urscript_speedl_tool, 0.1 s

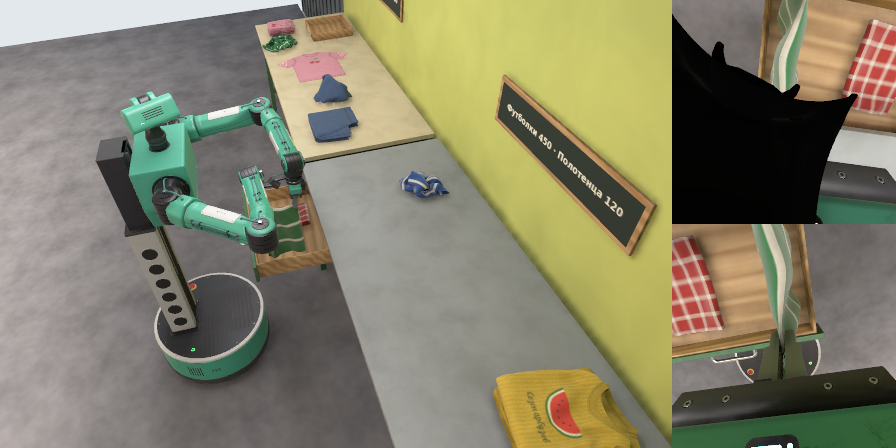R -377 1315 1512, 12 99 3, 22 1 -98, 4. L -251 1292 1542, -7 100 -2, -22 0 98, 4. Base. Camera 2297, -4 68 74, 100 6 0

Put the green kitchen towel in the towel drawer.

speedl(in_tool([-0.013, 0.004, 0.096, 0.00, 0.00, 0.00]), a=5) # right
rq_move(252) # right
speedl(in_tool([-0.007, -0.003, 0.094, 0.00, 0.00, 0.00]), a=5) # left
rq_move(255) # left
set_base([0.000, 0.000, 0.00])
